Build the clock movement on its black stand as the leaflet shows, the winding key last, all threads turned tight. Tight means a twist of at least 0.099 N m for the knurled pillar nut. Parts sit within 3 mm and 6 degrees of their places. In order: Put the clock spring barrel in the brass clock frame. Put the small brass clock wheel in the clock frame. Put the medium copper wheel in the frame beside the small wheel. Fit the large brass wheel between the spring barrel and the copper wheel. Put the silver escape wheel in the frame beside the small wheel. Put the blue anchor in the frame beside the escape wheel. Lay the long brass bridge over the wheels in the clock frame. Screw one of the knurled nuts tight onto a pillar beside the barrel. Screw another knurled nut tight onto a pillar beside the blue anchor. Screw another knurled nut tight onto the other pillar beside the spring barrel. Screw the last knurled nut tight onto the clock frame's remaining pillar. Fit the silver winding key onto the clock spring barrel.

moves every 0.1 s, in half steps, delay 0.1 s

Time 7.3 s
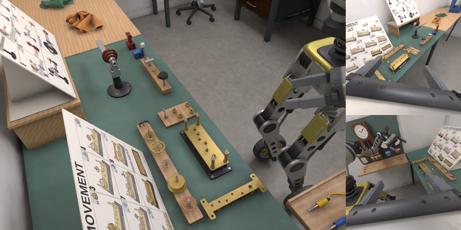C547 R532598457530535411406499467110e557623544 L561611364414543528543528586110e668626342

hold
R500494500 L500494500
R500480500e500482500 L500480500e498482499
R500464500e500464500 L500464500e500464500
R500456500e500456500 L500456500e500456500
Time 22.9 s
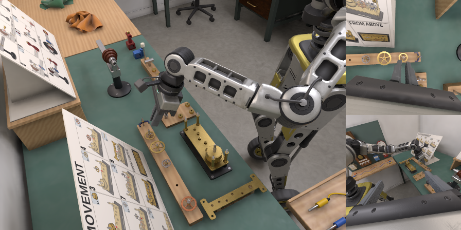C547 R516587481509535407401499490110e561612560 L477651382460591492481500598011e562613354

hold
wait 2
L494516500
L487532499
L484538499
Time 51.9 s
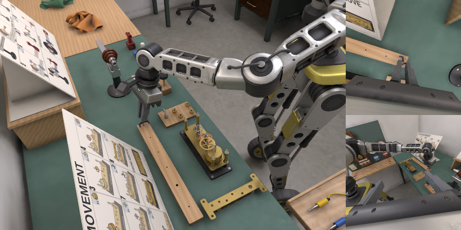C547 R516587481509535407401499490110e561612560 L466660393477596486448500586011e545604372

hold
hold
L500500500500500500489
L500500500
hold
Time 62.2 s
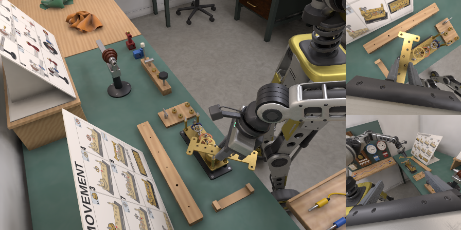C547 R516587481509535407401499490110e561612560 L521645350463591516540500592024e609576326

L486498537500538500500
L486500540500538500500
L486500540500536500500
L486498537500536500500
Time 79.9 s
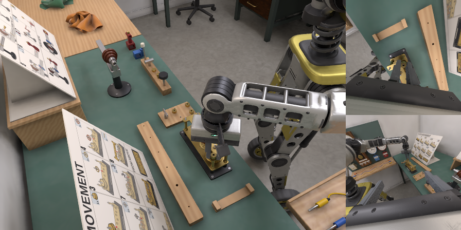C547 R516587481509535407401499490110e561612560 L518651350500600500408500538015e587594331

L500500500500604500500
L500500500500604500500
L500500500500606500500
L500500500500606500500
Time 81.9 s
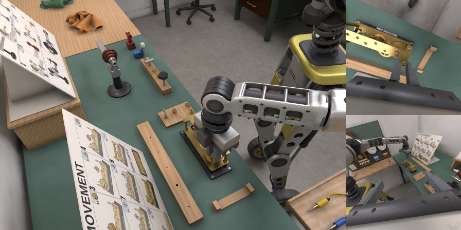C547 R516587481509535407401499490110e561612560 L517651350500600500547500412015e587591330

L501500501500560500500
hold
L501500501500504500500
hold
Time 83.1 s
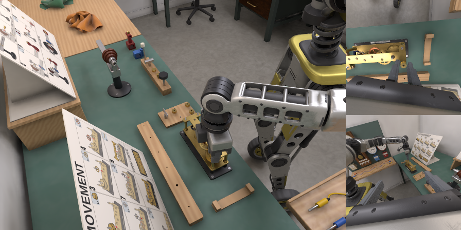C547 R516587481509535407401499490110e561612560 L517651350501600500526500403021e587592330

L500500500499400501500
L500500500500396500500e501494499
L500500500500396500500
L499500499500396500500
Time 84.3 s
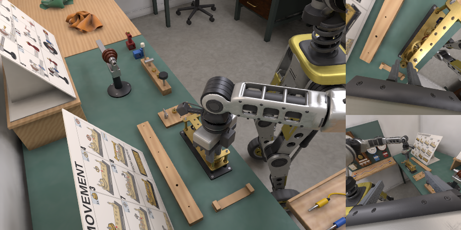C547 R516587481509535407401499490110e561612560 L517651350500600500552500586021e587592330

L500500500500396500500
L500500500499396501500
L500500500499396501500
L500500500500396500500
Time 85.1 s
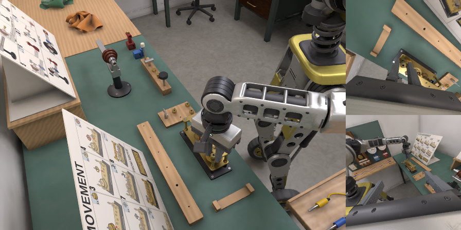C547 R516587481509535407401499490110e561612560 L518651350500600500420500560021e587594331

L500500500500396500500
L500502500500396500500
L500500500500396500500
L500500500500396500500
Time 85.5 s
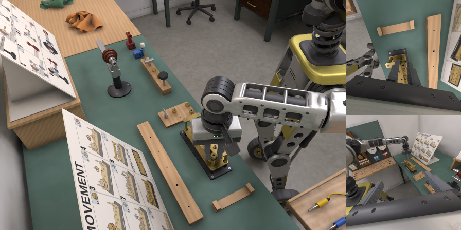C547 R516587481509535407401499490110e561612560 L518651350500600500403500477021e587594331

L500500500500394500500
L500500500500402500500
L500500500500440500500
L500500500500478500500
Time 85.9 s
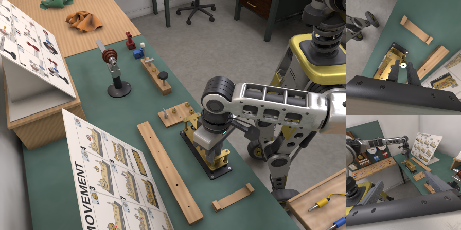C547 R516587481509535407401499490110e561612560 L518651350500600500437500422021e587595331

hold
hold
L500500500500502500479
hold
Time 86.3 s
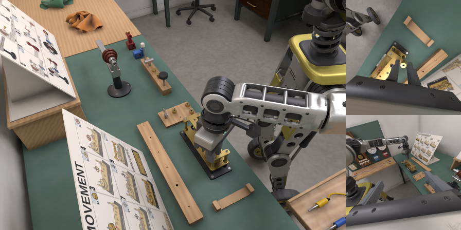C547 R516587481509535407401499490110e561612560 L518651350500600500438500421015e587595331

hold
hold
L500500500500506500500
L500500500500544500500
L500500500500582500500
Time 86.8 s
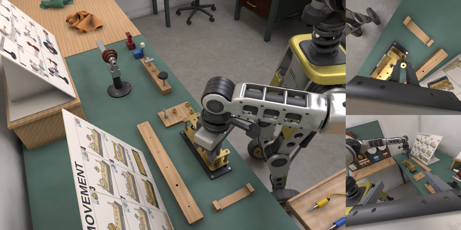C547 R516587481509535407401499490110e561612560 L518651350500600500433500425015e587595331

L500500500500600500500
L500500500500604500500
L500500500500604500500
L500500500500604500500
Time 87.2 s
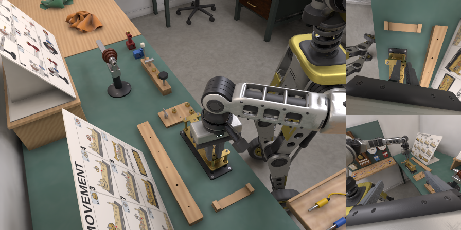C547 R516587481509535407401499490110e561612560 L518651350500600500400500490015e587594331

L500500500500604500500
L500500500500604500500
L500500500500606500500
L500500500500606500500
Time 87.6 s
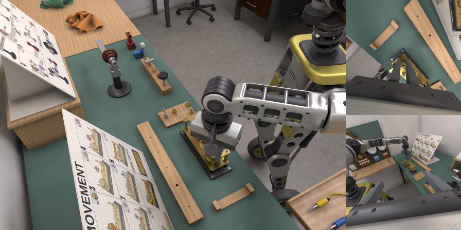C547 R516587481509535407401499490110e561612560 L518651350500600500417500555015e588594331

L500500500500604500500
L500500500500604500500e494492500
L500500500499604499500
L500500500500604500500
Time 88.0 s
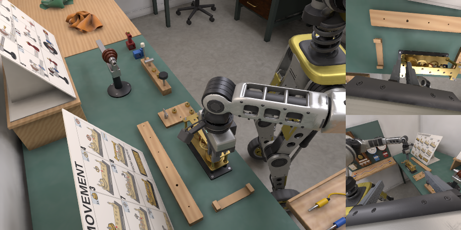C547 R516587481509535407401499490110e561612560 L518651350500600500491500600015e587592330

L499500501500604500500
L499500501500604500500
L499500501500604500500
L499500501501606499500
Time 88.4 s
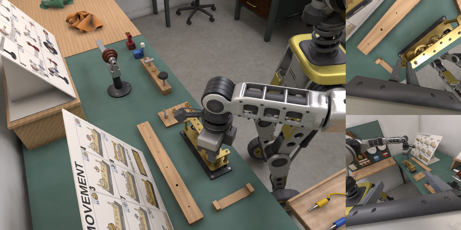C547 R516587481509535407401499490110e561612560 L518651350500600500555500583015e587592330

L499500501501606499500
L499500501500604500500
L499500501500604500500
L499500501500604500500
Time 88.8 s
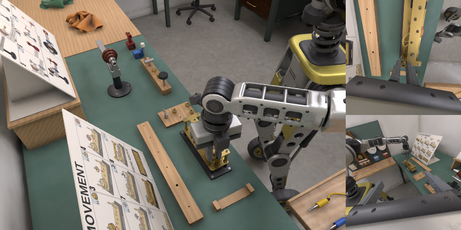C547 R516587481509535407401499490110e561612560 L518651350500600500600500510015e587592330

L499500501501604499500
L500500500501604499500
L500500500500604500500
L500500500500604500500
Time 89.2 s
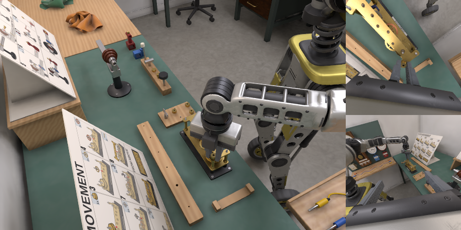C547 R516587481509535407401499490110e561612560 L518651350500600500583500444014e587592330

L500500500500606500500
L500500500501598499500
L500500500501560499500
L500500500500522500500
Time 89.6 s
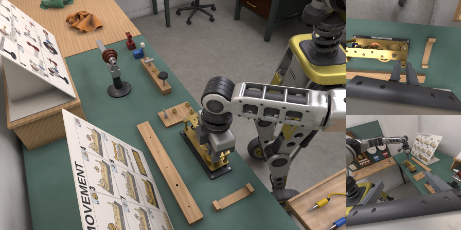C547 R516587481509535407401499490110e561612560 L518651350500600500516500401014e587591330

hold
hold
L500500500500500500510
L500500500500500500506
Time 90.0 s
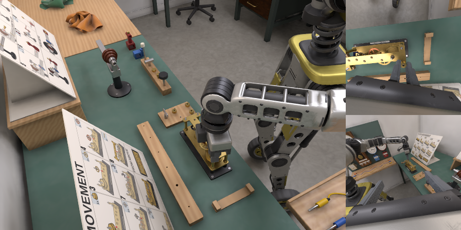C547 R516587481509535407401499490110e561612560 L518651350500600500511500401014e587591330

hold
hold
L500500500500492500500
L500500500500456500500
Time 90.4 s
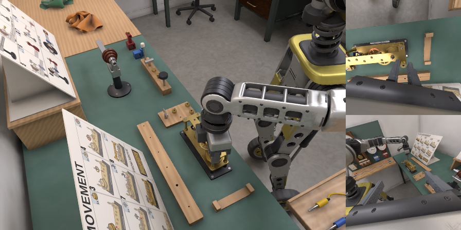C547 R516587481509535407401499490110e561612560 L518651350500600500512500401020e587591330

L500500500500416500500
L500500500500398500500e501494499
L500500500500396500500
L500500500500396500500
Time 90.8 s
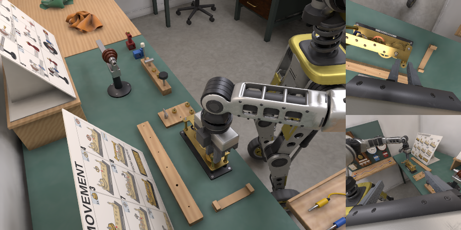C547 R516587481509535407401499490110e561612560 L518651350500600500567500426020e587591330

L501500501500396500500
L500500500499396501500
L500500500500396500500
L500500500500396500500
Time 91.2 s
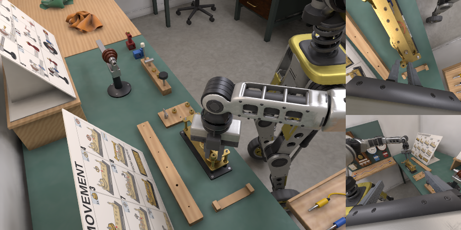C547 R516587481509535407401499490110e561612560 L518651350500600500600500494020e587592330

L500500500500396500500
L500500500500396500500
L500500500500396500500
L500500500500396500500
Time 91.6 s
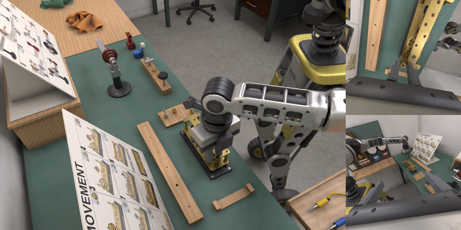C547 R516587481509535407401499490110e561612560 L518651350500600500575500567020e587592330

L500500500500396500500
L500500500499396499500
L500500500497396500500
L500500500499394501500
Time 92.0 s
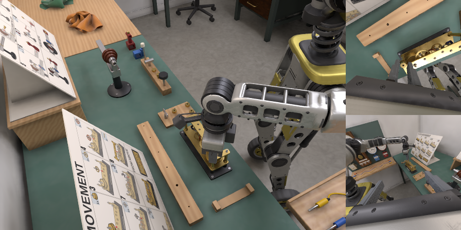C547 R516587481509535407401499490110e561612560 L518651350500600500506500600020e587593331

L500500500500394500500
L500500500500396500500
L499500501500404500500e501496499
L500500500500440500500
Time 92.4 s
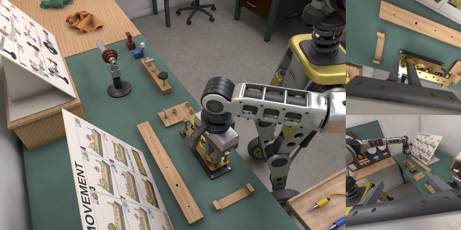C547 R516587481509535407401499490110e561612560 L518651350500600500434500575020e587593331

L500500500500478500500
hold
L500500500
L500500500500500500479
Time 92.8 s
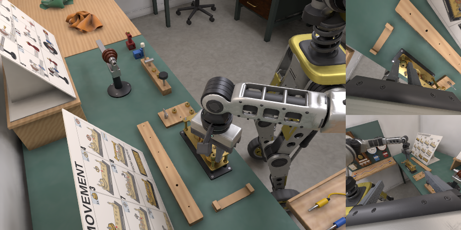C547 R516587481509535407401499490110e561612560 L518652350500600500421500562020e587593331

hold
hold
hold
L500500500500508500500
L500500500500546500500
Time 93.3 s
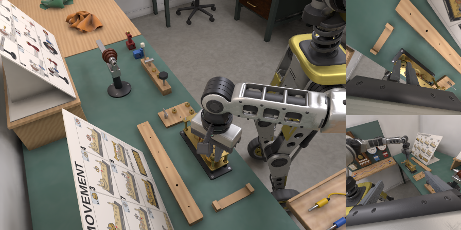C547 R516587481509535407401499490110e561612560 L518652350500600500422500562014e587593331

L500500500500588500500
L500500500500606500500
L500500500500610500500
L499500501500610500500
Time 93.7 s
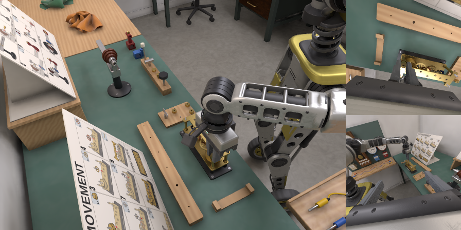C547 R516587481509535407401499490110e561612560 L518652350500600500474500597014e587593330

L499500501500610500500
L499500501501610499500
L499500501501612499500
L499500501500612500500
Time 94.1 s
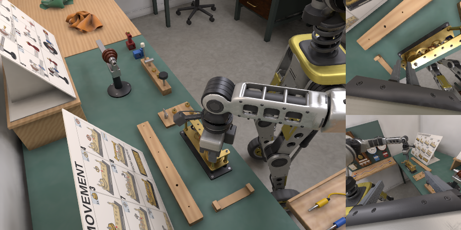C547 R516587481509535407401499490110e561612560 L518652350500600500554500584014e587592330

L499500501501610501500
L499500501503610500500
L499500501501610499500
L499500501500610500500
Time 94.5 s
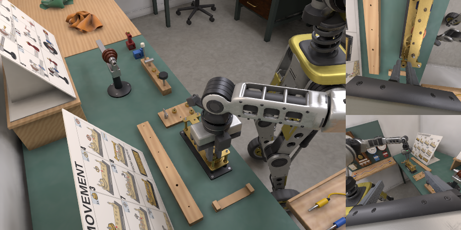C547 R516587481509535407401499490110e561612560 L518652350500600500599500517014e587592330

L499500501500610500500
L500500500500612500500
L500500500500604500500
L500500500500564500500
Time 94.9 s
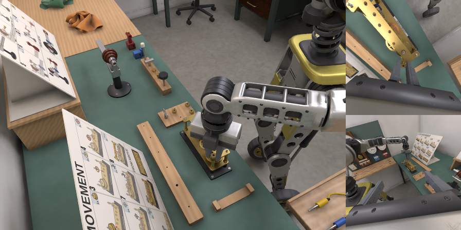C547 R516587481509535407401499490110e561612560 L518652350500600500579500439014e587592330

L500500500500524500500
hold
hold
hold
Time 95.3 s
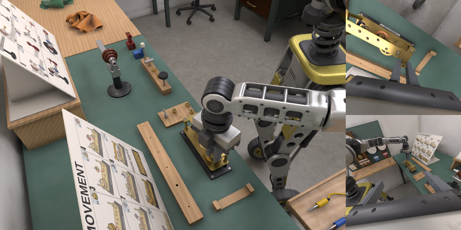C547 R516587481509535407401499490110e561612560 L518652350500600500567500425014e587592330

L500500500500506500500
L500500500500538500500
L500500500500568500500
L500500500500552500500
L500500500501522499500
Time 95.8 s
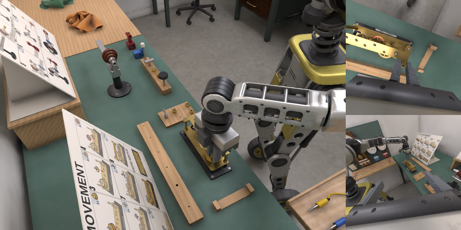C547 R516587481509535407401499490110e561612560 L518652350500600500546500411014e587592330

hold
hold
L499500501500500500510
L499500501500500500509
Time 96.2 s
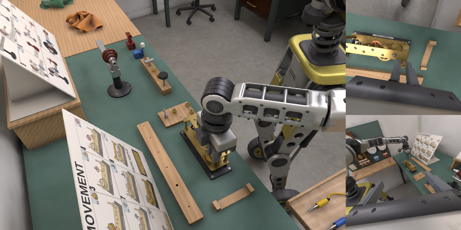C547 R516587481509535407401499490110e561612560 L518652350500600500537500407017e587592330

hold
hold
L501498499
L501484499
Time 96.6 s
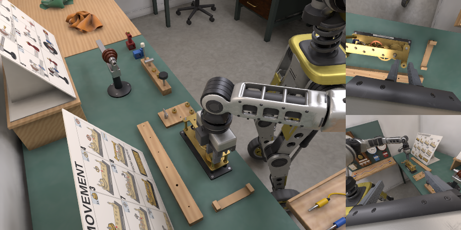C547 R516587481509535407401499490110e561612560 L518652350500600500537500407023e587592330

L499472504500492500500
L493474533499458501500e485496504
L487484565500424500500e469504512
L481492585500406500500
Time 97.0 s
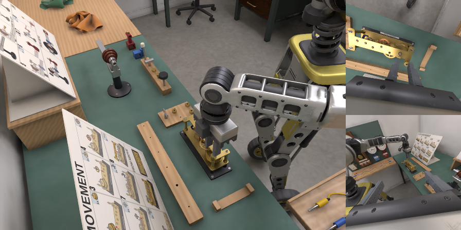C547 R516587481509535407401499490110e561612560 L516646357500600500563500422023e584591331

L481498594500402500500
L480500598500402500500
L480500598500400500500
L480500598500400500500
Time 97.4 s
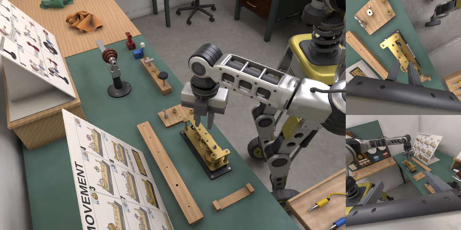C547 R516587481509535407401499490110e561612560 L512646378500600500599500484023e572597338

L480502598500402500500
L480502598500402500500
L480502592500400500500
L485510575500400500500
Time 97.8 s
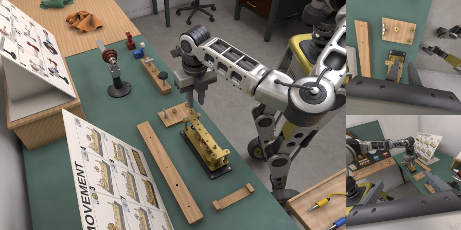C547 R516587481509535407401499490110e561612560 L508646399500600500583500555023e560603350

L489522554499406501500
L493536530499426501500
L497544514501452501500
L500542503501476501500
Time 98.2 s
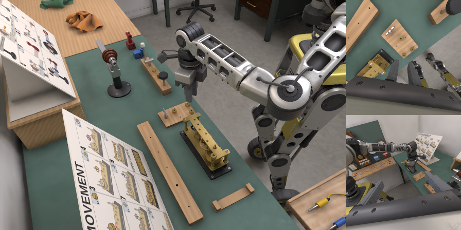C547 R516587481509535407401499490110e561612560 L506653407500600500542500591023e557609357

L500532500500492500500
L500516500
hold
hold
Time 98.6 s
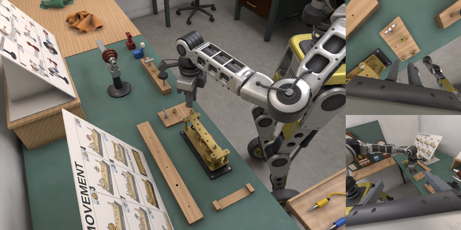C547 R516587481509535407401499490110e561612560 L506658407500600500539500592023e558610357

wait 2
L500516500
L500532500
L501536499
L500532500
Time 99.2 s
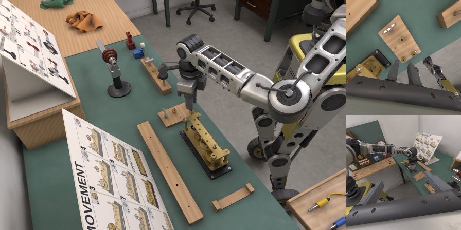C547 R516587481509535407401499490110e561612560 L506661407500600500539500592023e558611357

L500530500
L500524500
L500512500
L500504500
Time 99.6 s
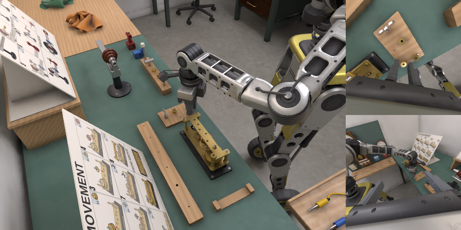C547 R516587481509535407401499490110e561612560 L506668407500600500539500592023e559614358

hold
hold
L500500500500500500476
hold
hold
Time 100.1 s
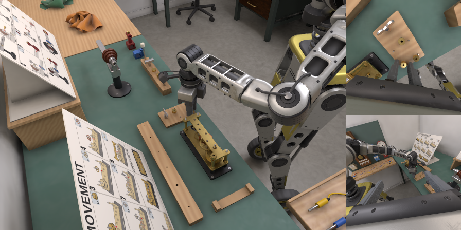C547 R516587481509535407401499490110e561612560 L506668407500600500539500592015e559614358

hold
L500498500
L500490500
L500480500500492500500
L500468500500458500500
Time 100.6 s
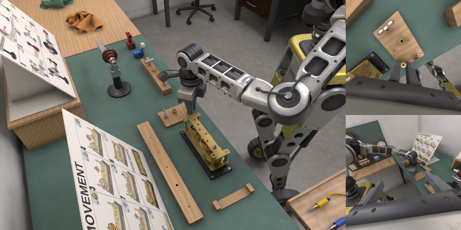C547 R516587481509535407401499490110e561612560 L506666407500600500538500592015e559613358

L500458500500422500500
L500448500500404500500
L500438500500400500500e492488500
L500432497500400500500e484466490
